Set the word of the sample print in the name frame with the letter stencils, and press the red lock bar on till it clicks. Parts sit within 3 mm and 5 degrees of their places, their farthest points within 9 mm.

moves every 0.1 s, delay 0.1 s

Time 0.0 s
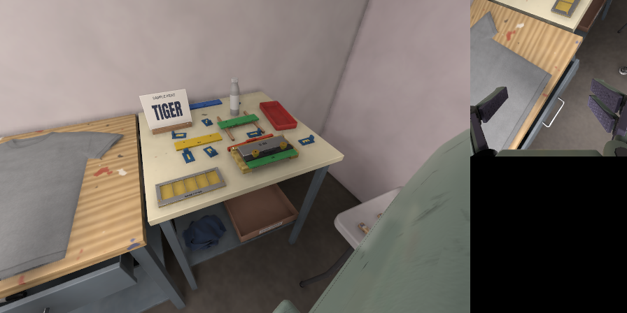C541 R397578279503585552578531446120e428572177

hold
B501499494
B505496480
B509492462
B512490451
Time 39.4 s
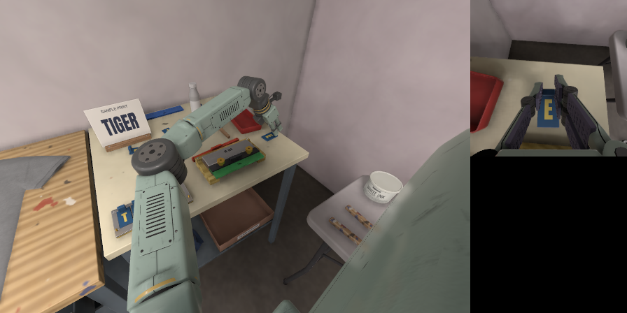C541 R541610417545582535562500421019e458576326

R457484469498482499500e455487474
R455488468498481499500e456490471
R455492468497481499500e461488470
R454494467497480500500e463486467
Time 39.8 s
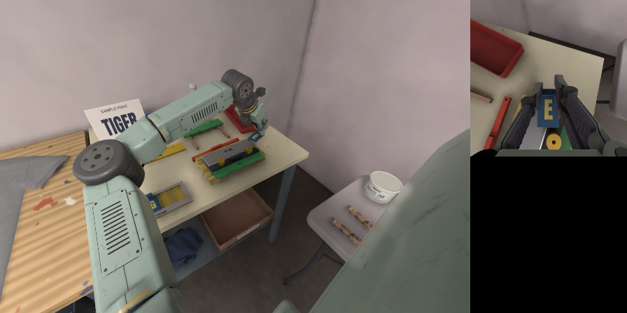C541 R523602405536582545580498440019e439570315

R455496468498480500500
R454498468498480499500
R453500467498480499500
R454501467498481499500
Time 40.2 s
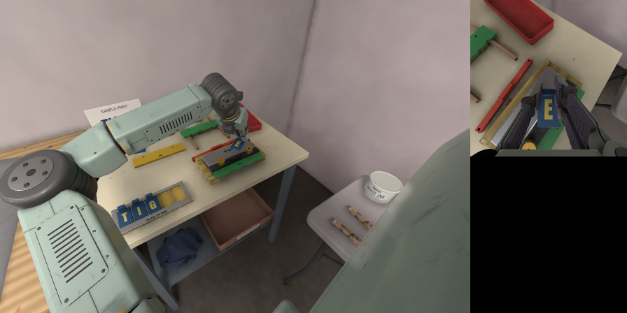C541 R504600391522583551594496466019e424564300

R454502467498480499500
R454504468498480499500
R453505467498480499500
R453506467498480499500
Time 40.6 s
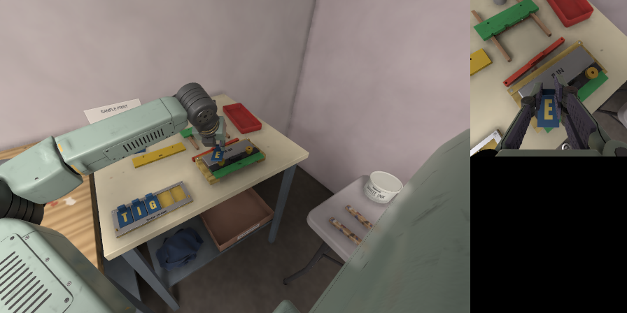C541 R485601377509584554600494494019e413562284

R455508468499480499500
R454510468499480499500
R455512468499480499500
R456514468499481498500
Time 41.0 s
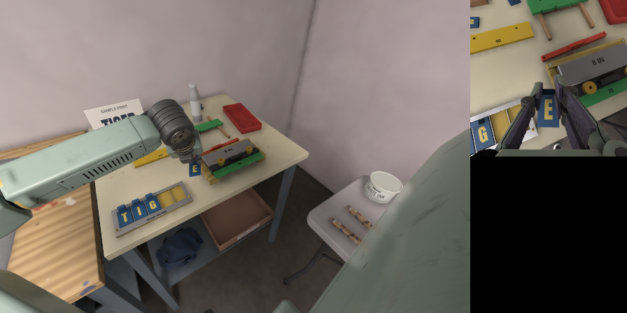C541 R465604363494584554597492523019e406561265

R458518470499482499500
R463520474499484499500
R472520480499488499500
R482518486499492500500
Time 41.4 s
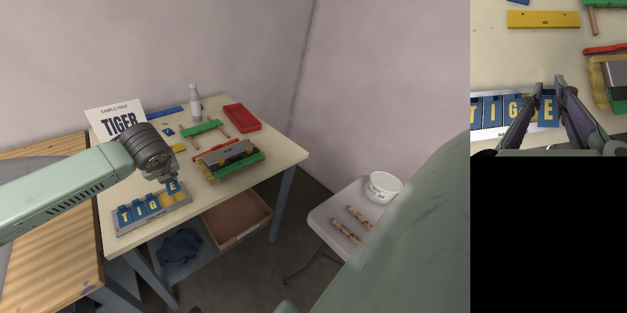C541 R448612351482585550588490547019e402564249

R491512493500496500500
R497507498500498500500
R499503500
hold
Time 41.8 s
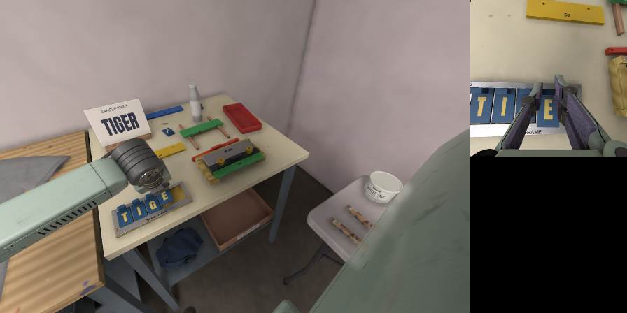C541 R443617347479585549584490554019e401567244

hold
hold
R500501500
R500503500
R500506500
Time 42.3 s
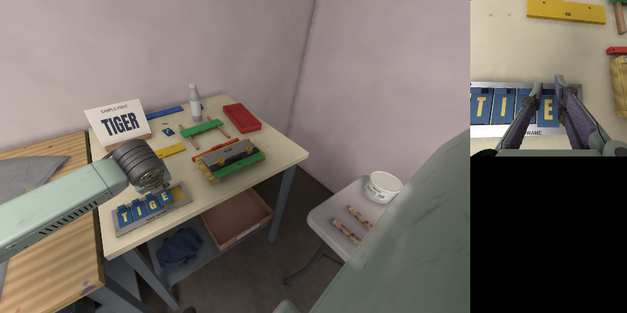C541 R443618347479585548584490554019e401567245

R500507501
R499504501
R499502501
R499501500500499501500
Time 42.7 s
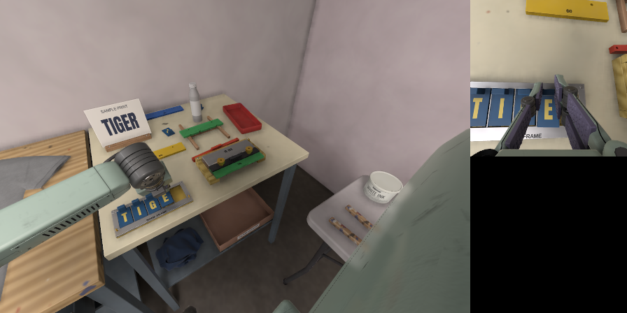C541 R442620347479585548584490554019e401568245

R500501500500500503500
R501502500500500506500
R502503500500500508510
R502502500500500507508
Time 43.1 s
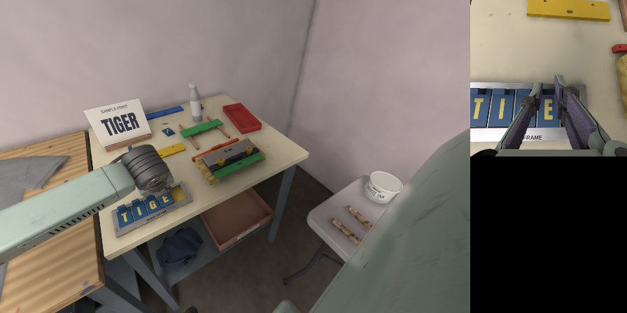C541 R443621347474583548584495554019e401567247

R501501500500500504500
R500501500500500502500
hold
hold
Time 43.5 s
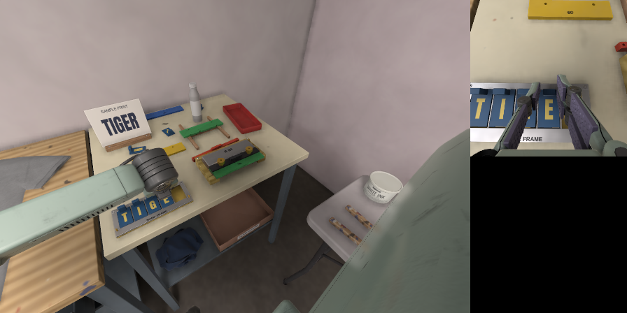C541 R443621347469582548584500554027e402565250

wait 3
R500498500
R500495500
R498489502
R495484506500501500500
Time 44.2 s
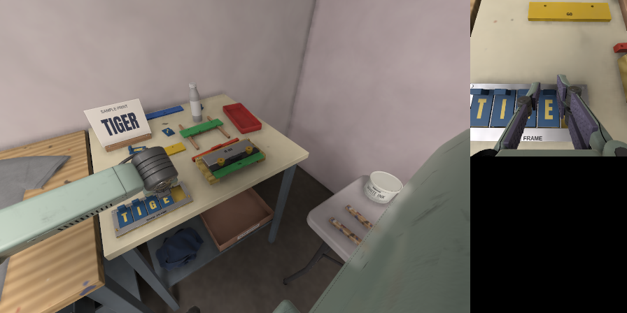C541 R443620347469582549584500554027e402564250

R486482515500502500500
R477484525500503500505
R470490533500505500500
R467494537500506500500
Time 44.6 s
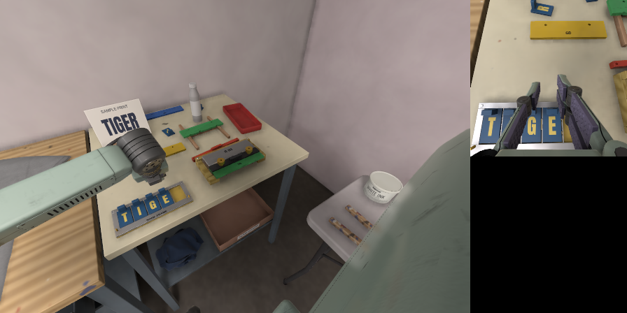C541 R436613355471582549586500551030e403562250

R465498538500505500500
R464499540500505500500
R465501539500506500500
R464502539501506500500
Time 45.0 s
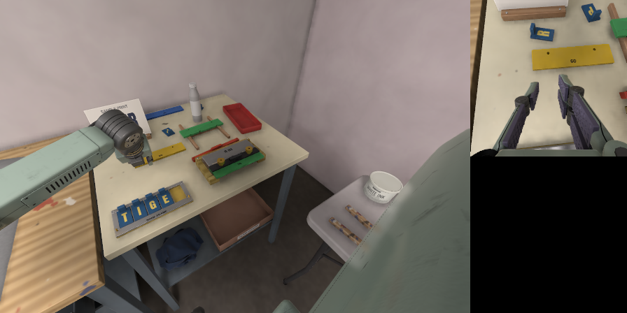C541 R421612372475583551590500544032e403565255

R464503538501505501500
R464504538501505501500
R466505538501506501500
R469506535501505501500
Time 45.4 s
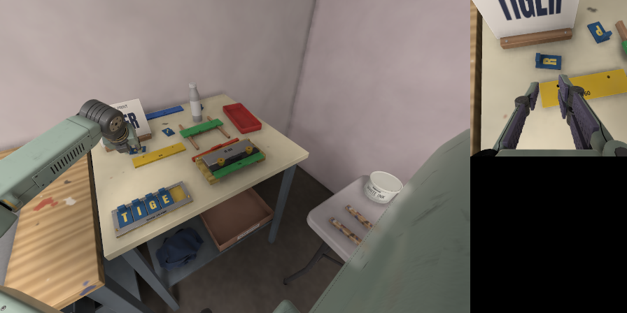C541 R406613388480582553593500537032e404569265

R475507528501504501500
R482506520
R489505511501501500500
R496503505
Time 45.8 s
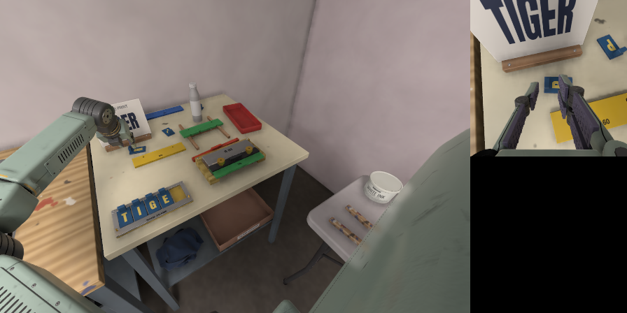C541 R396616399482582554595500532032e407573275

R498502501
R500500500500500501500
R500500500
hold
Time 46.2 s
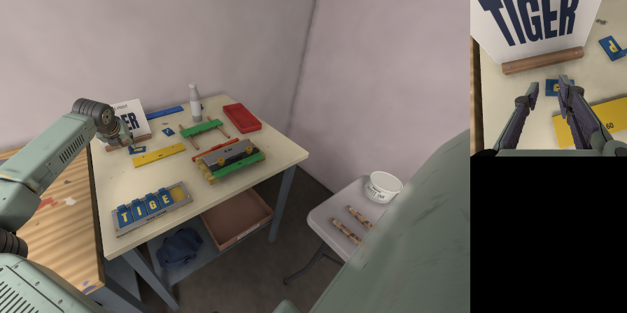C541 R395616399482582555595500531032e407574276

hold
R500501501
R500503502
R499507503500501500500
R498510504
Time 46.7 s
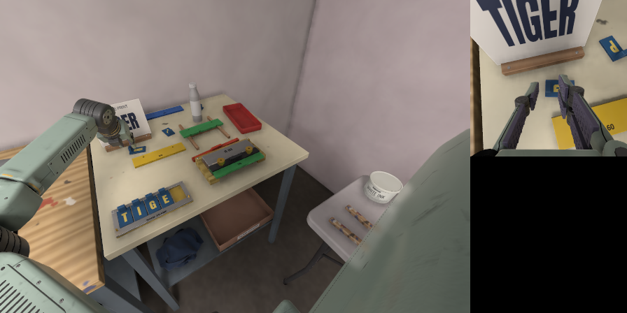C541 R395617400482582555595500531032e407574276

R498512505
R499512504500500500468
R500509502
R500505501
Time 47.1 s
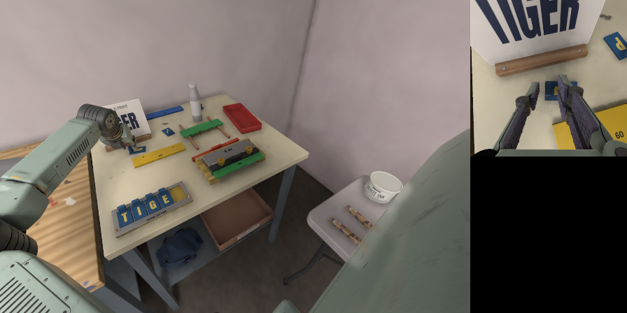C541 R395622402482582555595500531027e408577278

hold
hold
hold
R500498499
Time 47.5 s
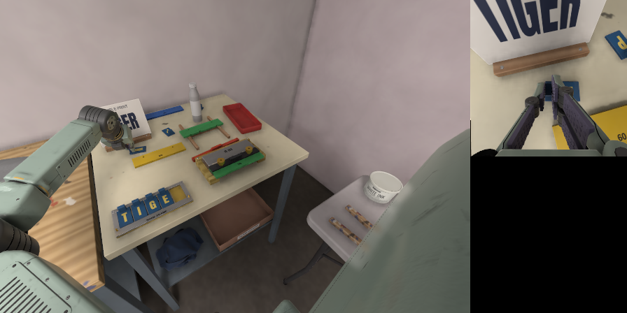C541 R395623402482582555595500531009e408577278

R500496499500501500500
R504490496499503499500
R509486492498506499500
R516484486496511499500
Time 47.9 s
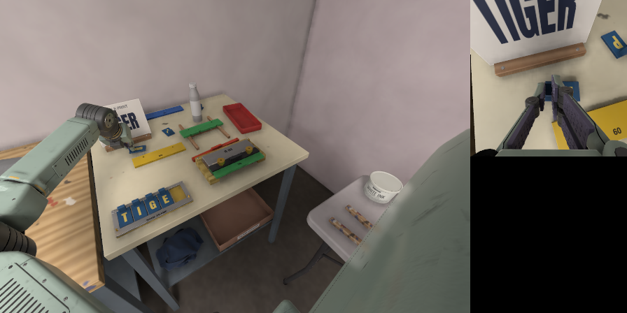C541 R396620401484582554596500528009e408577277

R521485481495515499500
R525487477495517499500
R527489475496518498500
R527492476496519498500
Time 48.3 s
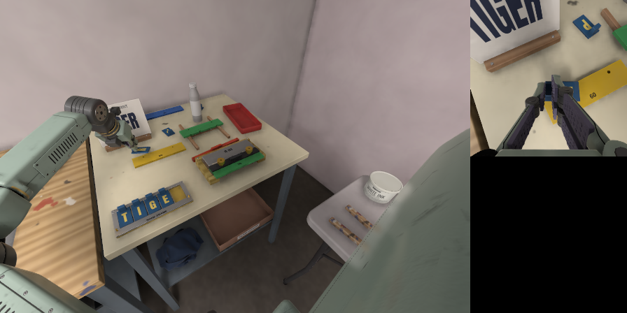C541 R405614392496586551600500506009e406574272

R527494476497519497500
R527495476498519497500
R527495476498519497500
R527497476499519497500
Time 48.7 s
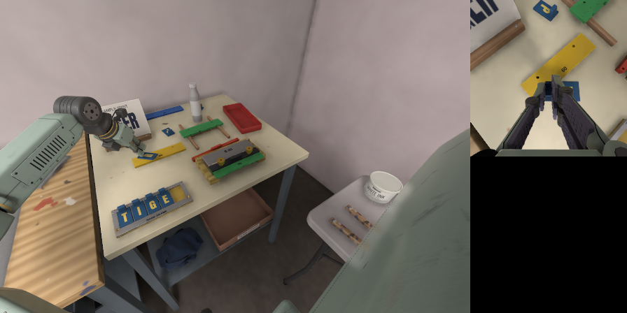C541 R416611382513587547598497479009e404575265

R526498476500519497500
R526498476501519496500
R527499476502519496500
R528500475502519496500
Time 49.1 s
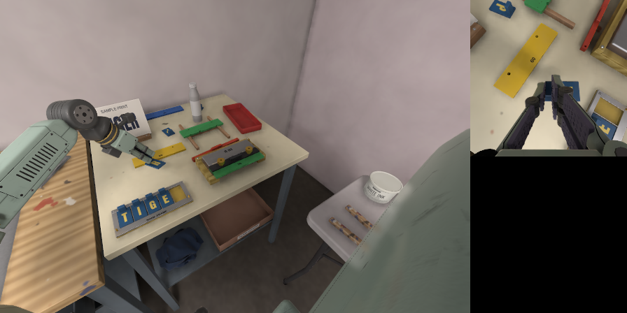C541 R428610372529586542588493453009e402578259

R528501475503519496500
R527503476504519495500
R527505476504519495500
R526507477505517495500
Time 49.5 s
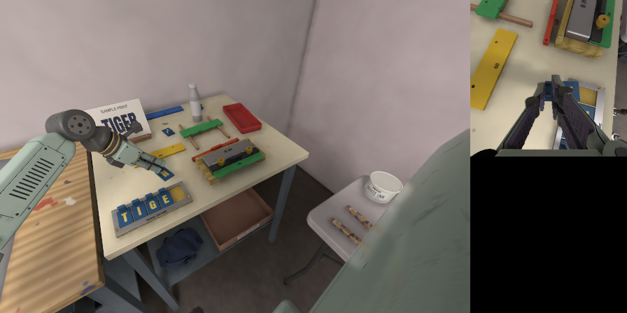C541 R439611361544582537572492431009e401586254

R524510478505516495500
R519514482504513496500
R513515488503509497500
R507511494
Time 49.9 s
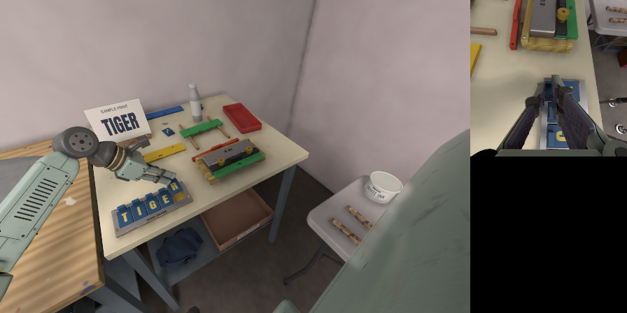C541 R448615353556577532555494417009e401595249

R503506498
R501503499500500500500
R500501500
hold
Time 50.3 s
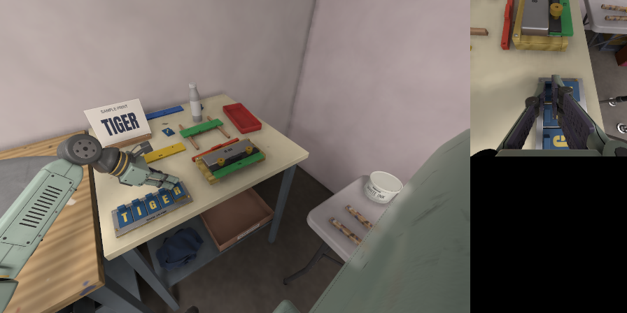C541 R450618352558576531553494416009e402599247

hold
R500501500
R500503500
R500506500
R500507500
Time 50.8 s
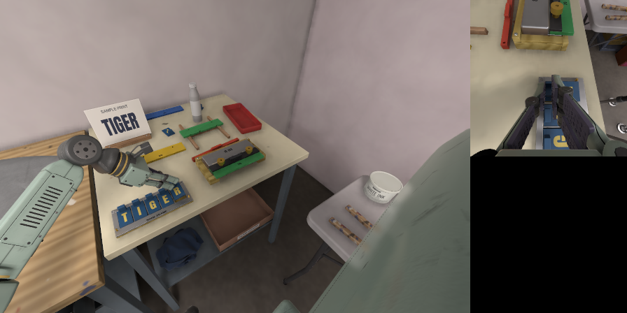C541 R450619352558576531554494416009e402599247

R499505501
R498502501
R499501500501500502500
R500502500501500503500
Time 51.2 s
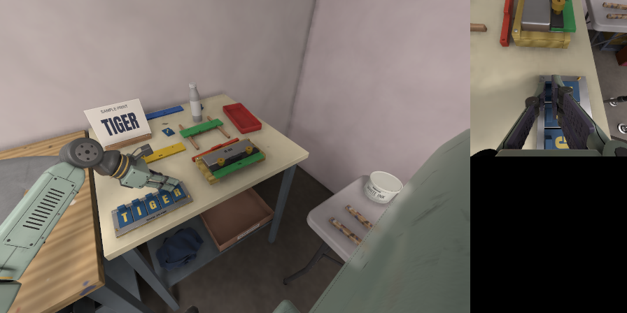C541 R449620352558576531554494416009e402600247

R501502500500500506500e499495501
R502502500499500508513
R502502500499500507500
R501501500500500504500
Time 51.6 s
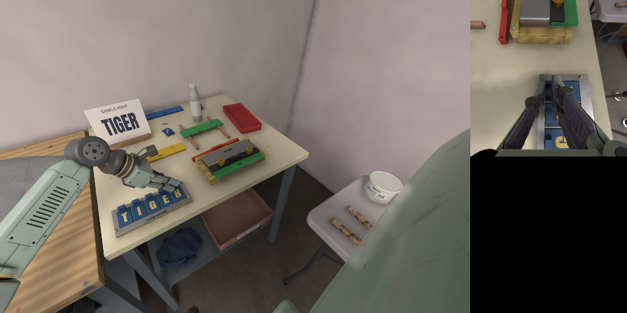C541 R450621352550581531554499416011e402598248

hold
hold
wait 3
R500498500
R500495501
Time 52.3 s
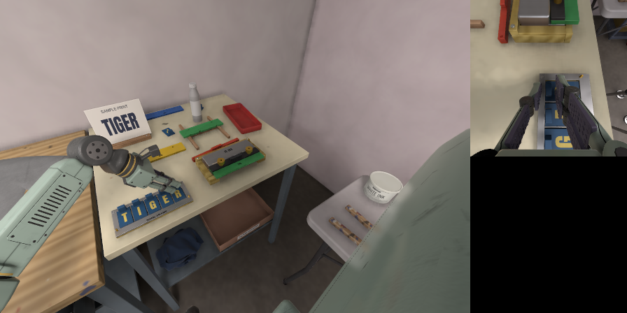C541 R450621352548582531554500416022e401597248

R502487504499500501500
R506480508498500503500
R513478520497499506500
R520480532494499509500
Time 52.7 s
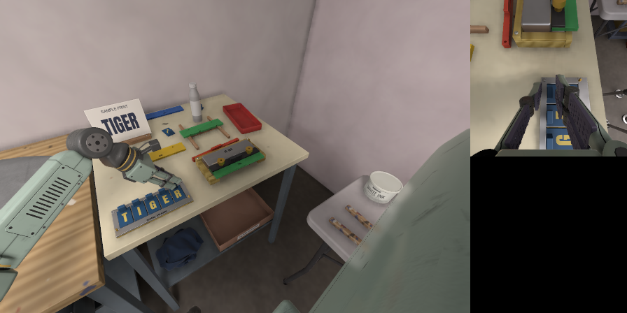C541 R451617354547583530554500416022e401592251

R526485541492498511500
R528490545492498512500
R529494547492498513500
R530496548492498514500
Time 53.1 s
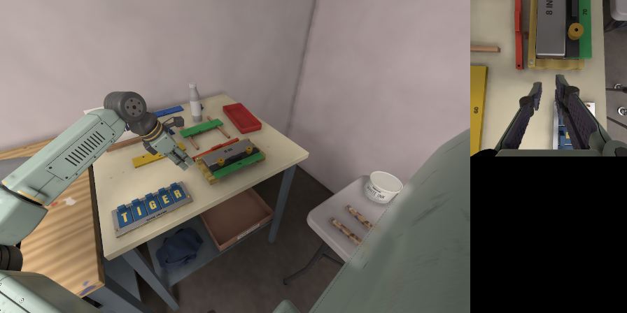C541 R461610370533592522556499417022e407576275

R530499548491498514500
R530502548491498513500
R529507546492498513500
R525512541493498512500
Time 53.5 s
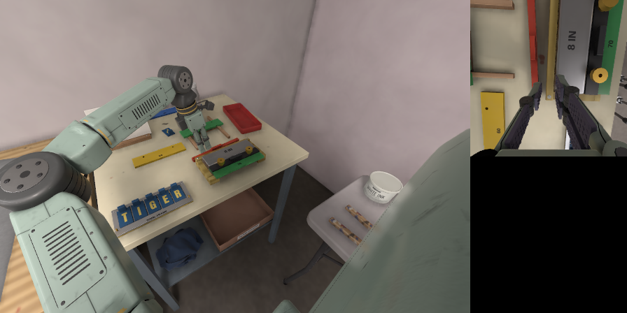C541 R474609390515599509558499418022e427564304

R520515532495498509500
R513517522497499506500
R505514511499500504500
R501509504500500502500
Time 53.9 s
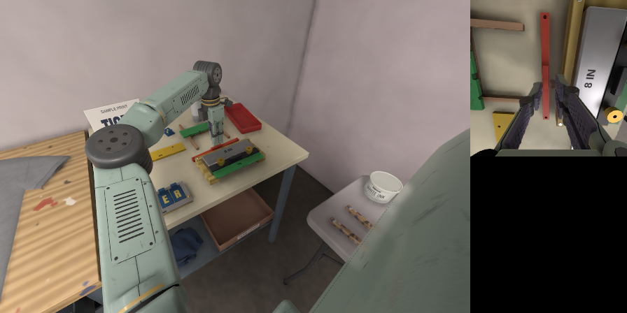C541 R483614404502600500560499420022e449564320

R499504501
hold
hold
hold
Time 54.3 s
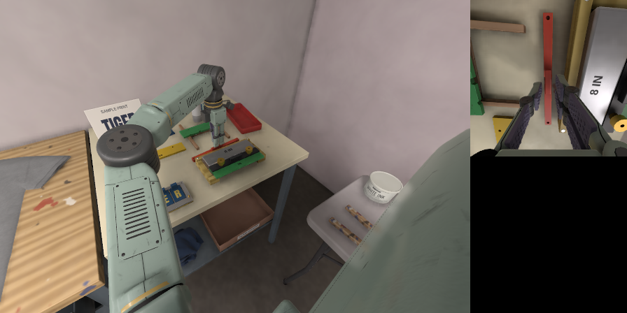C541 R483617405500600500560500420022e451564321

R500501500
R500503500
R500507500
R500511500
R500513500
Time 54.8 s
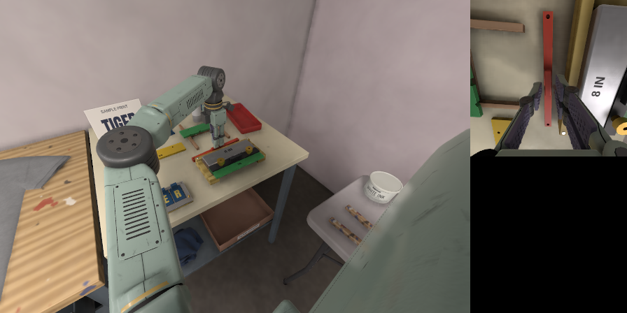C541 R483618405500600500560500420022e450565321

R500512500499500500478
R500508500
R500505500
hold
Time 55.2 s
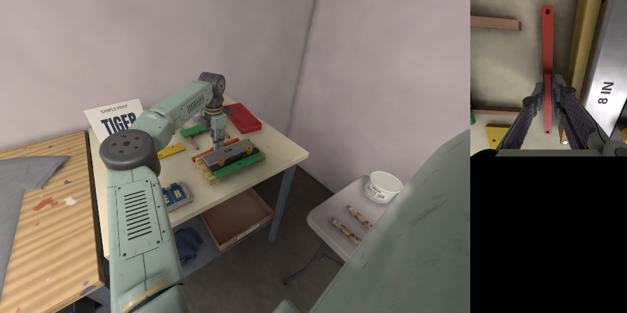C541 R483623405500600499560500420012e450567321

hold
R499499500
R499496500
R498487497
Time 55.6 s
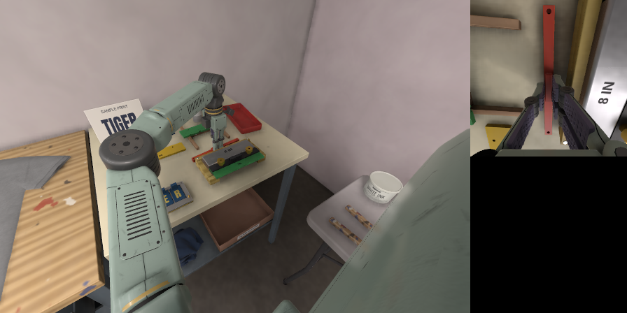C541 R483623405500600499560500420011e450567321

R496478492
R490473482
R483473472500501499500
R477477462
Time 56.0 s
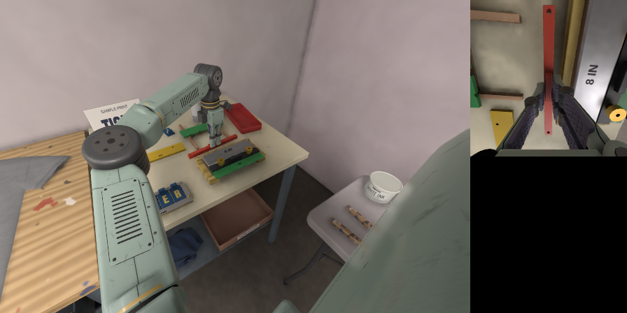C541 R480614400500600500560500420011e446563318

R474483456
R473490453499501500500
R472494452499502500500e462498461
R472497451
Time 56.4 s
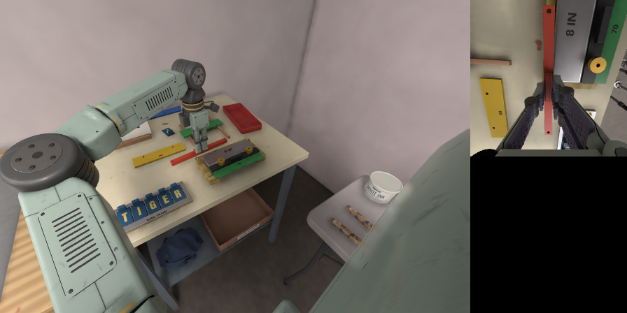C541 R469607381500600501558501419011e429558304

R472500452499501500500
R472503453498502500500
R472505453
R472508452499501499500
